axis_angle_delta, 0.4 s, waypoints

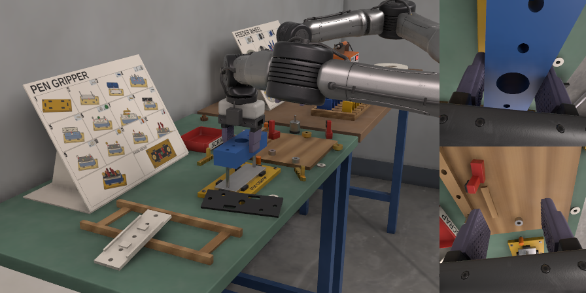R 447 -421 139, 0 0 -100, -95 31 0, 62. L 546 -116 102, 0 1 -100, -95 31 1, 56. Base. Camera 379 1118 518, 16 -93 -32, -99 -17 0

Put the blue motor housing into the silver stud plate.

right position: 0.0 0.0 0.0
left position: -0.1 0.0 -3.3; rotation: 0.39 -0.91 -0.10 0.2; gripper: 4.8
base: 0.0 0.0 0.0
